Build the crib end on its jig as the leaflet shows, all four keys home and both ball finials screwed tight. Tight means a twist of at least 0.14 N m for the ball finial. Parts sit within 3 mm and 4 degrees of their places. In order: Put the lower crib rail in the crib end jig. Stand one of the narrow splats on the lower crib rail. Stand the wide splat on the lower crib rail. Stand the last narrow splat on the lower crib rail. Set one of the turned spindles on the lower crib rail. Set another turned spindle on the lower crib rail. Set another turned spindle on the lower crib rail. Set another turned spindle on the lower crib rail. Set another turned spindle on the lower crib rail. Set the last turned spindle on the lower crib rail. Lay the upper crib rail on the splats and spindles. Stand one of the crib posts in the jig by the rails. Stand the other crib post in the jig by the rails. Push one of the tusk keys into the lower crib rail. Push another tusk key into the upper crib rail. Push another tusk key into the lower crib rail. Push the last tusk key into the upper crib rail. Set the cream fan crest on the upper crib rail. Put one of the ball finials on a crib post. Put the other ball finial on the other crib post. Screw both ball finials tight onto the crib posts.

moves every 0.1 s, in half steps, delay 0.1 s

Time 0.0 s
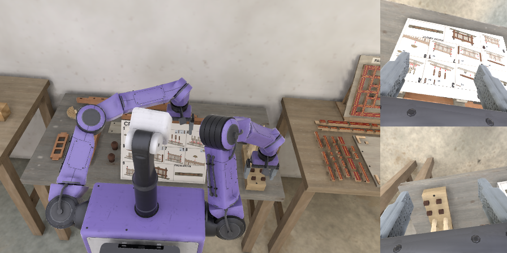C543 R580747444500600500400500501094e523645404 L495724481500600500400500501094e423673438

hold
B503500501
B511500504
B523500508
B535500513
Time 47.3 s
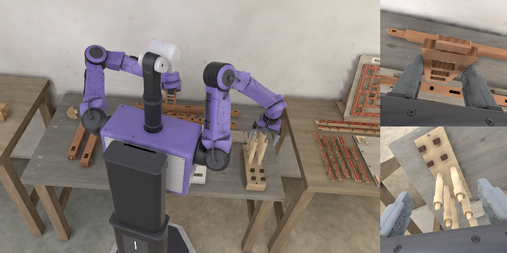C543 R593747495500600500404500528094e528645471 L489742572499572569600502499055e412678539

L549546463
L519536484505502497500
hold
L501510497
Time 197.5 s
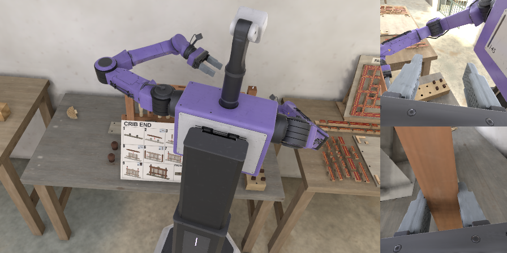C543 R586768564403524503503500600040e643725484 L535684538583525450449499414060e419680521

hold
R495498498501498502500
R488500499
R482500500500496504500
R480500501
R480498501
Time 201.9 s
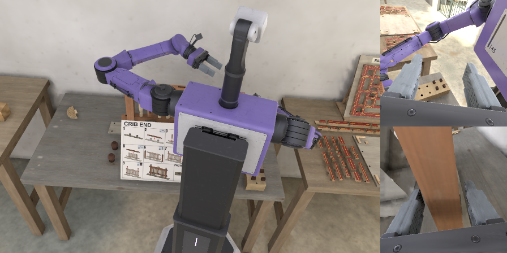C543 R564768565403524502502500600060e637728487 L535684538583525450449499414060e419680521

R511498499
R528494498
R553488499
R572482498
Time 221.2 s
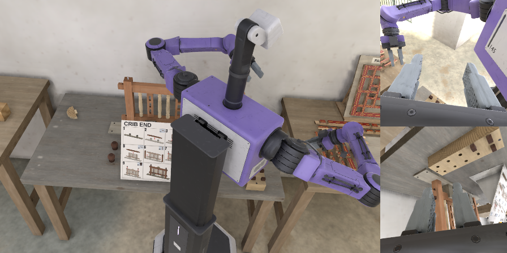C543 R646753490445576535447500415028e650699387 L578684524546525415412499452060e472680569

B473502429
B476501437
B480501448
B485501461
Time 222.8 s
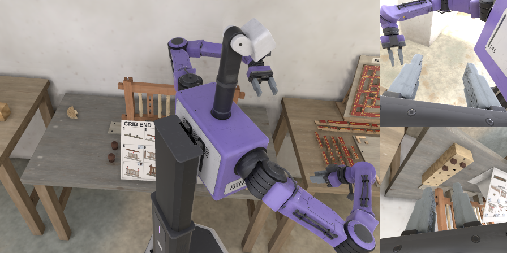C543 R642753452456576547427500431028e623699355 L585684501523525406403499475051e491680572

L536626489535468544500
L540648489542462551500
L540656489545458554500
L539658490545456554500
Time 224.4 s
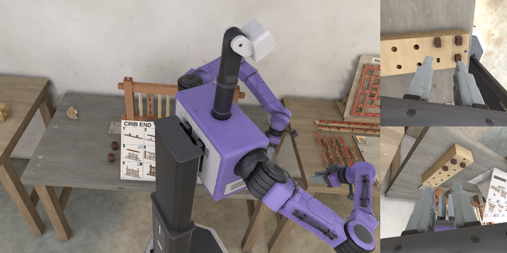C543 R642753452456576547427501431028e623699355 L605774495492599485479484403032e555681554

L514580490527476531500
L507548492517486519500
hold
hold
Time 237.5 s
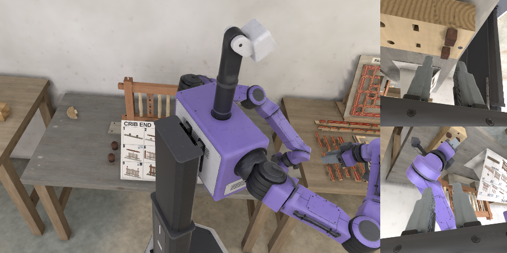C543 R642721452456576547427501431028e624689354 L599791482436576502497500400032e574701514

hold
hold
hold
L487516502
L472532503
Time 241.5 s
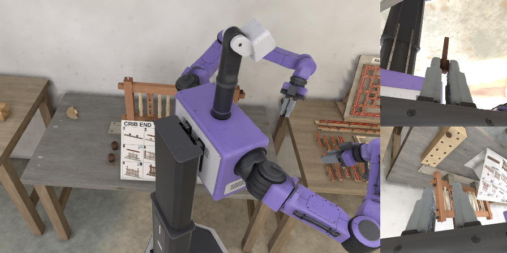C543 R642721452456576548427501431028e624689353 L605702493475580446583490445013e543658558

hold
hold
L500500500
hold
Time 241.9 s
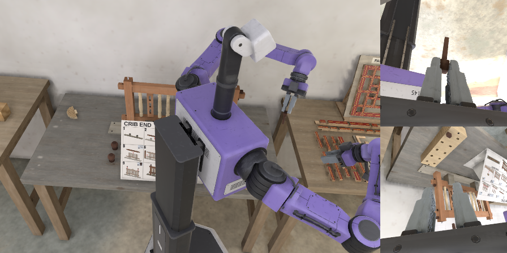C543 R642721452456576547427501431028e624689353 L606700493476580445584489447013e543658558

B499500500
B493500496
B482500489
B468501479
B456501469
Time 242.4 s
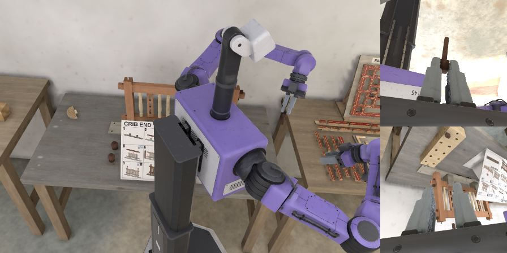C543 R639721449456576548427500432028e616689348 L604701491475580445584489446013e539658554

L489494490 B446502464
R492496491 B439503461
B436503459
B436503461
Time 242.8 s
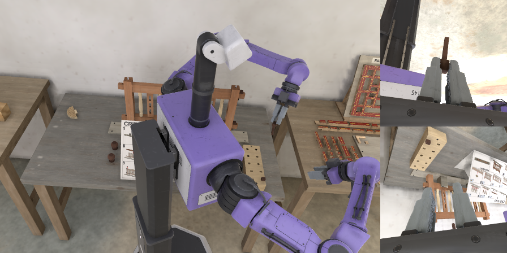C543 R620721428461576552421501439028e593689333 L589700473470580448578489439013e532658544

B439503464
B445502467
R502500502 B454502474
B465501480
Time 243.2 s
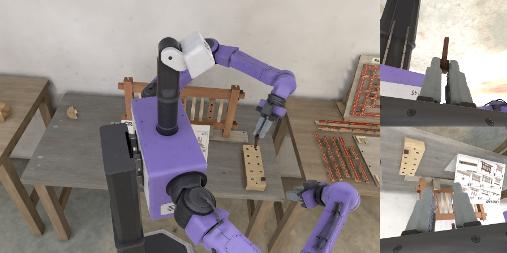C543 R595720406467576556415501448028e558689314 L569700454465580451571489431013e521658531

B477501488
hold
B494501508
R508502505 B488500521
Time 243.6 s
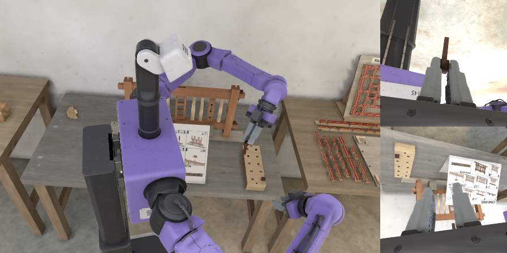C543 R584720398469576557412501452028e543689308 L559700447463580453568489428013e515658526

R500500504 L500500504 B478500535
R488494503 B470499547
L484494502 B463499557
R491496503 B457498567
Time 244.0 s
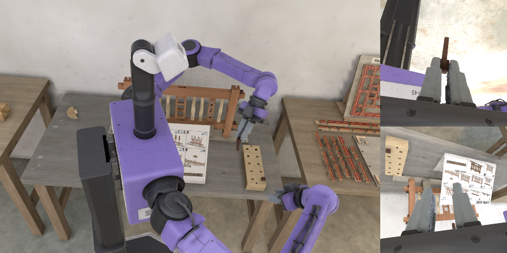C543 R579721407464576554417500444028e545689313 L550700454467580450574490434013e498658528

L500500502500498500500 B453497573
B450497579
R500500500 B448497579
B448496580
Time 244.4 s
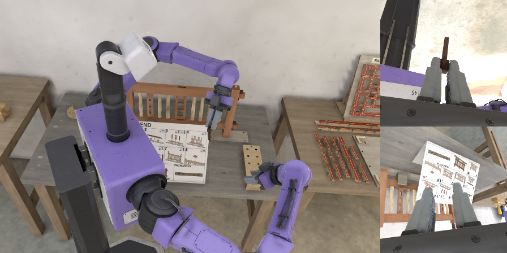C543 R557721427452576544432500427028e545689329 L518700466480580443588489454013e444658525

B449496578
B453497572
B458497562
B464498554
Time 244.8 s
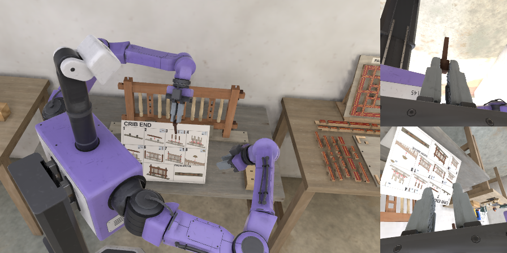C543 R534720439445576534448501415028e544689340 L489700470492580441595489472013e411658516

L506502499 B471499543
B480499530
R504500498 B489499518
L506502503499502501500 B498500508
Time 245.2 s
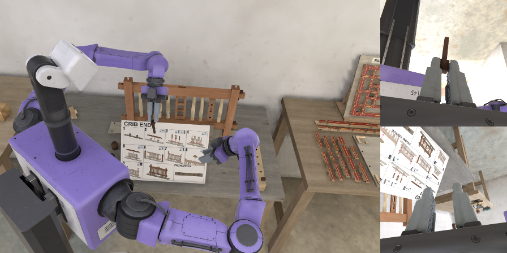C543 R518720445441576526460501408028e541689348 L468700468500580440598489485013e385658503

B506500510
L507502501 B515500522
R502502504 L502502504 B524500536
B532501549
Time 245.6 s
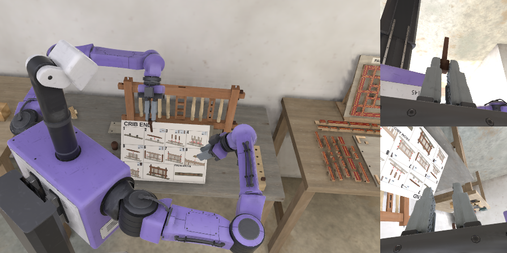C543 R518720450440576525463501407028e544689354 L468700472501580440599490488013e383658505

R498502510 B538502560
B543502568
B547503573
R498500501 B549503577
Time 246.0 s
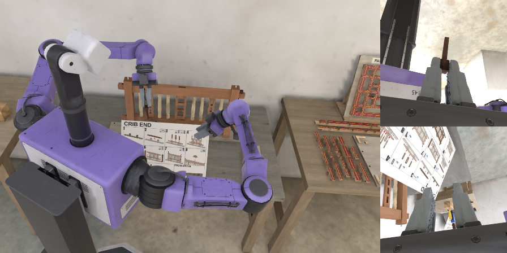C543 R514721480437576514479501402028e555689389 L461700493511580441599489504013e372658511

B550503579
B550503577
B548503576
B544503569
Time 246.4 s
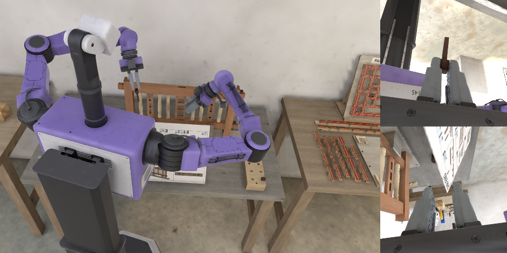C543 R501721519435576499501500400028e562689439 L446700520524580445596489526013e356658517

B539502561
B533502550
B525501540
B517501527
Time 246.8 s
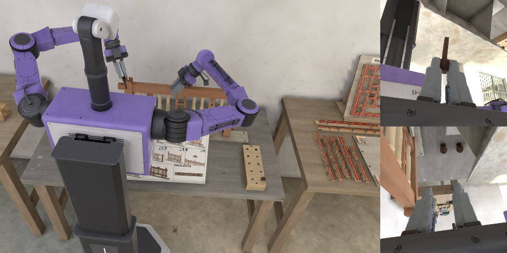C543 R484721547436576487520500402028e558689480 L430700539534580450589489544013e342658519

R503498493 B509500513
R505498493 L503498493
hold
L503498495
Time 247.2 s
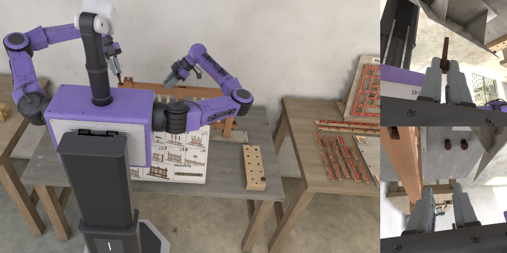C543 R478721555437576484525500403028e556689491 L425700543537580452587489548013e338658519

hold
R498500502
hold
hold
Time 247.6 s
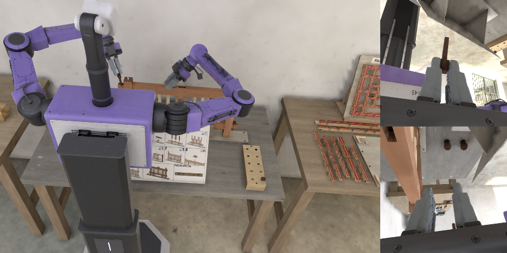C543 R479721554437576484525501403028e556689491 L425700542536580452587489548013e338658519

hold
L495522505500490500500
L488550514502478498500
L476592527501460496500
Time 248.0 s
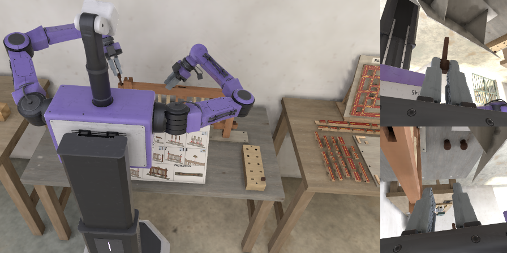C543 R479721554437576484525501403028e556689491 L425701543537580453586489550013e336659519

L468622536503446493500
L463644541505436491500
L461654545505430491500
L464658549505428491500
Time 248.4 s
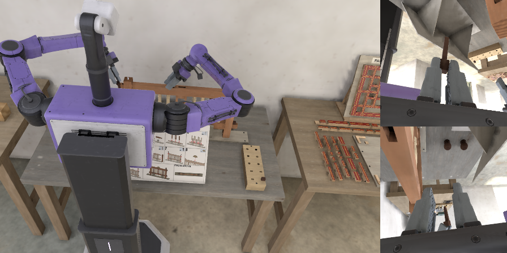C543 R479721554437576484525501403028e556689491 L420720548551579466569486571013e325670514

L467658553505428491500
L474658559505426491500
L483656566505426493500
L503650564505430495500
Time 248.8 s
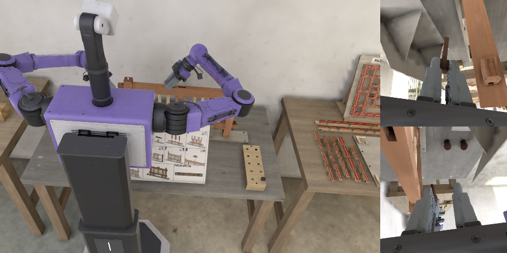C543 R479721554437576484525501403028e556689491 L416745557563577490536482591013e319681510

L522638557505436495500
L535610537504454497500
L536578520
L526544508
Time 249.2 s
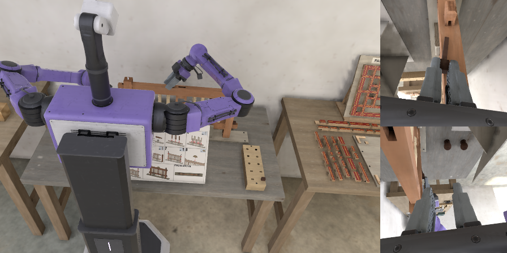C543 R479721554437576484525501403028e556689491 L418764564565575510508481598013e322686513

L513522504502496500500
hold
hold
hold
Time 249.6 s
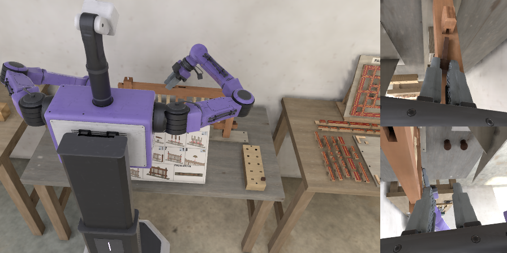C543 R479721554437576484525501403028e556689491 L421769565565575514503480598013e325688515

hold
L500506502
L501512504
L499518506
L499518506
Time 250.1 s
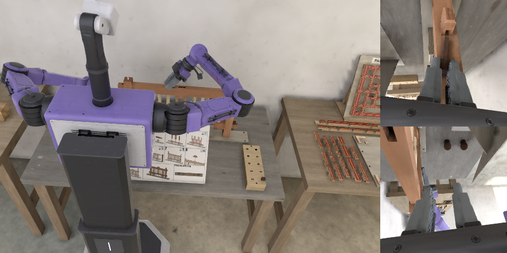C543 R479721554437576484525501403028e556689491 L421770566565575514503479598013e325689515

L501514504
L500510502502502500500
L500506498
L499504494
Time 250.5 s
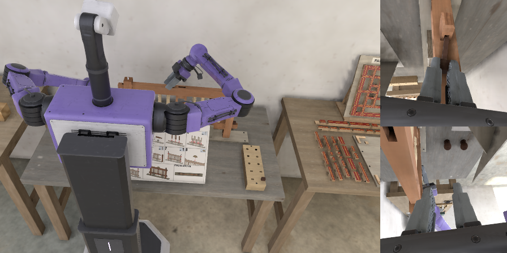C543 R479721554437576484525501403028e556689491 L421773566565575514503479598013e326691516

L499502492500500500500
L500502490
L500502490496500501500
L500502490494500501500
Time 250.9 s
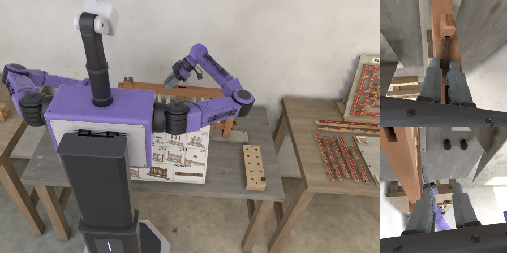C543 R479721554437576484525501403028e556689491 L421773566565575515503478598013e326691515

L501504494490500500500
L501504496488500500500
L500506500484502501500
L500506502484502501500
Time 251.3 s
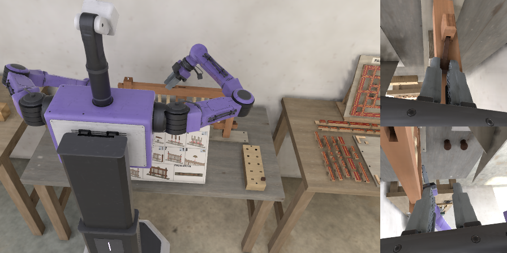C543 R479721554437576484525501403028e556689491 L421773566565575513502481598013e326691516

L501508504482502501500
L501506506482500501500
L501506508482500501500
L501504508482500501500
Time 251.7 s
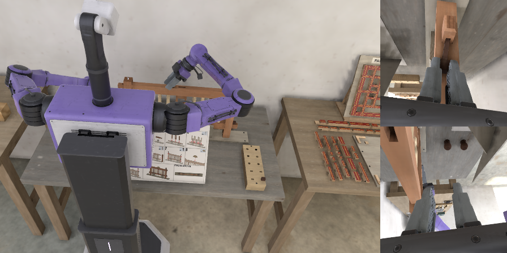C543 R479721554437576484525501403028e556689491 L421774567565576505503491600013e328693517

L501502508484500501500
L501500508486500500500
hold
hold
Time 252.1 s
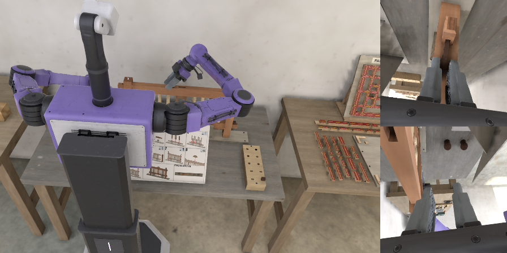C543 R479721554437576484525501403028e556689491 L421774568564577499503499600013e331694518

hold
L500500502
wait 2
L500510502
L500522502
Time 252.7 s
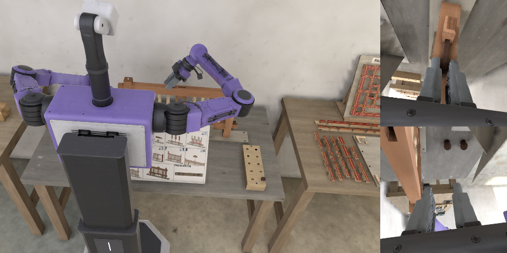C543 R479721554437576484525501403028e556689491 L421774569564576498503500600013e331694519

L500530502
L500534502
L500534500
L502536500
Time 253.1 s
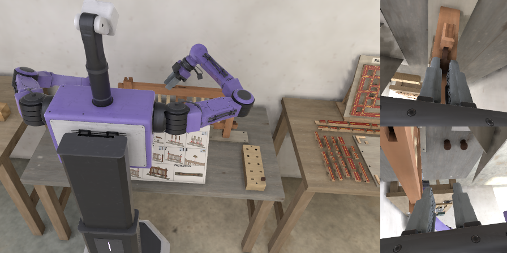C543 R479721554437576484525501403028e556689491 L421779569565576498503500600013e333697519

L502532500
L502530500
L502520500
hold
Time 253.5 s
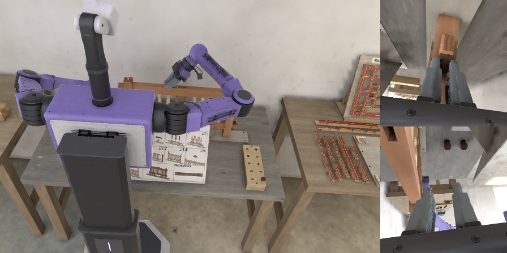C543 R479721554437576484525501403028e556689491 L422784569564577498503500600013e334700519

hold
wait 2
L500500502
hold
hold
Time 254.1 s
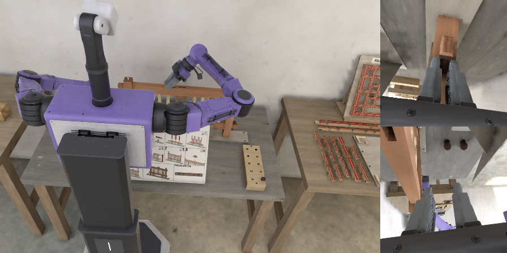C543 R479721554437576484525501403028e556689491 L422784569564576498503500600013e334700519

hold
L500500500
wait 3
R522498488499500496504 L500502500500500500515
R548494473498502490500 L500504500
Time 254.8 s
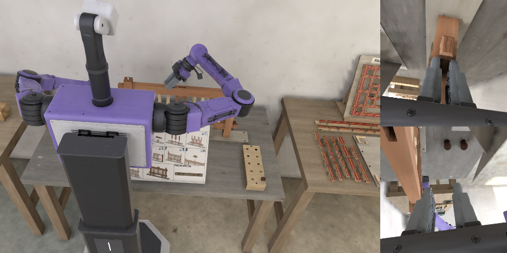C543 R479721554437576484525501403028e556689490 L422784569564577498503500600018e334700519

R587488452497504484500
R616484433496504478500 L500500498
R638484419495506474500 L487482498
R647486411495506474500 L469462497
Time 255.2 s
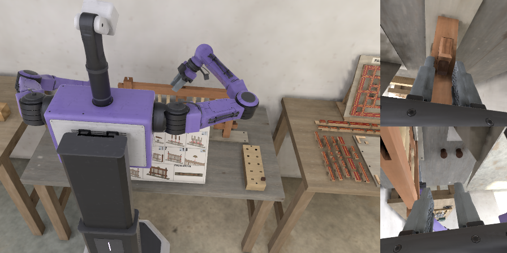C543 R489719548442580485523498403032e560686483 L422784569564577498503500600028e334700519

R651492411495506472500 L443438498
R653500410497506472500 L420418496
R653512410497506472500 L401404489
R653524412497508474500e499482380 L387396481
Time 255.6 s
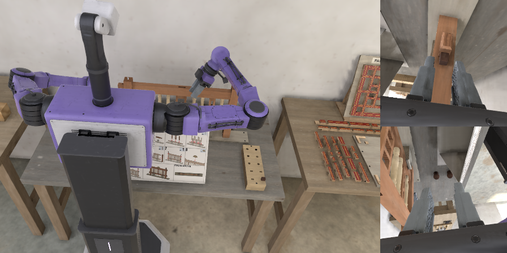C543 R513718535453587486519494402032e565682464 L415777569564577498503500600028e328695516

R652538415499508474500e492478386 L382396476
R648550417499508474500e487480393 L386402475
R644564420499506474500 L407422478
R641576423502506475500 L432444483
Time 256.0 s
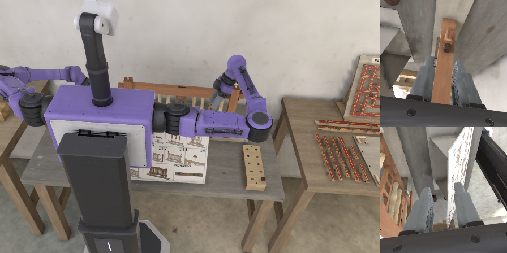C543 R536723522464593488513492401032e565679446 L397761566564577499503499600028e314687505

R635588426502506477500 L460468491
R632598428504508479500 L481484495
R624606432504508479500
R620612432505506481500
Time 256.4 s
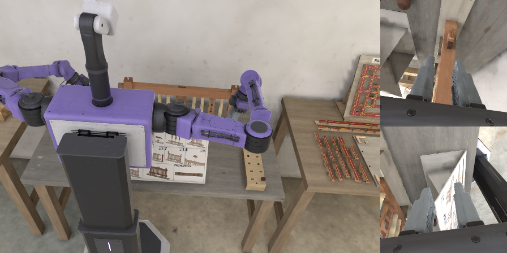C543 R559737509476597491508492401032e561679430 L388754564564577498503500600028e309684499

R614616433505506481500
R610620432505506481500
R606624433505506483500
R604626433507506483500
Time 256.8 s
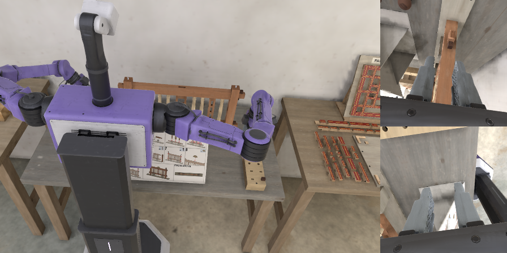C543 R577755499485599494503494400032e559682425 L388754564564577498503500600028e309684499

R602628433507506483500
R600628434507506483500
R596624434505504483500
R591616439505504483500
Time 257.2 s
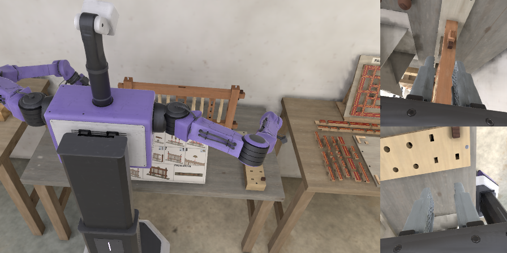C543 R591772490491600497500497400032e558685424 L388754564564577498503500600028e309684499

R577594450505504485500
R557570464
R535540480
hold
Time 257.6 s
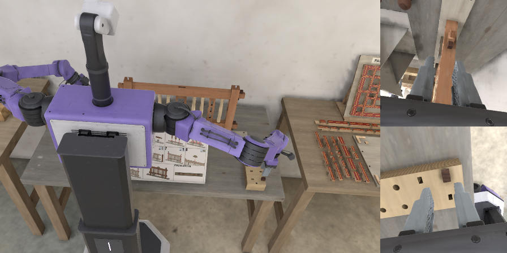C543 R603788482498600499497499400032e559689427 L388754564564577498503500600028e309684499

R508506497
hold
hold
R500522500
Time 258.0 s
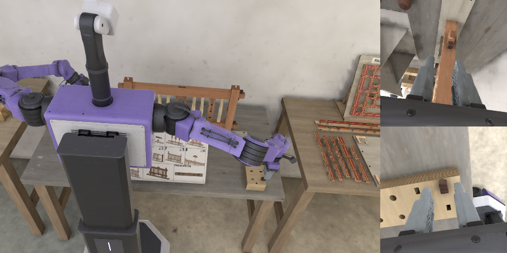C543 R605791481500600500497500400032e559690428 L388754564564577498503500600028e309684499

R500544500
R500558502500500498500
R500556502
R500540500
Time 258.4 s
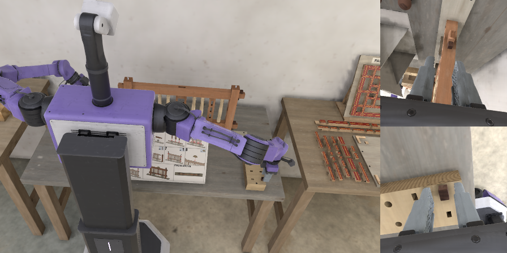C543 R605798481500600500497500400032e561691432 L388754564564577498503500600028e309684499

hold
hold
hold
hold
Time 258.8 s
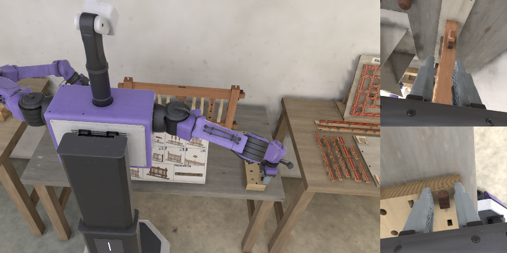C543 R605801481500600500497500400032e561692434 L388754564564577498503500600028e309684499

R500500500500500500468
hold
R500500500
hold
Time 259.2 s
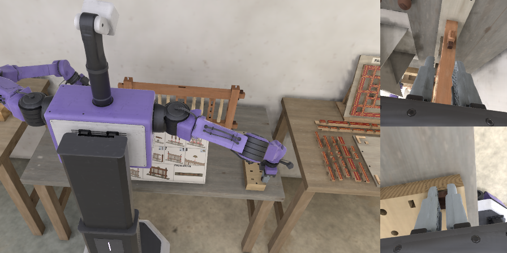C543 R605801481500600500497500400013e561692434 L388754564564577498503500600028e309684499

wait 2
R500476500
R500450500
R500418500e483484450
R498394498500496500500
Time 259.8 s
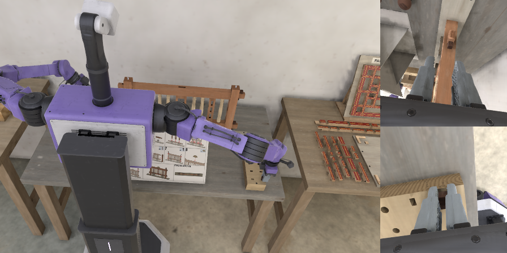C543 R605798481500600500497500400013e561691432 L388754564564577498503500600028e309684499

R487376506500480500500
R472366513498458498500
R446366530497440496500
R422368542497428496500
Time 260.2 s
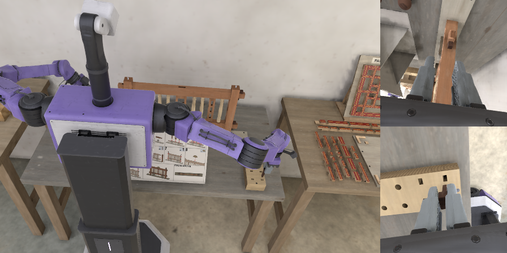C543 R603778482501600500509500400013e556686421 L388754564564577498503500600028e309684499

R400378554497426496500e482476467
R387386560497428496500
R377396564497432496500
R371404565497436496500
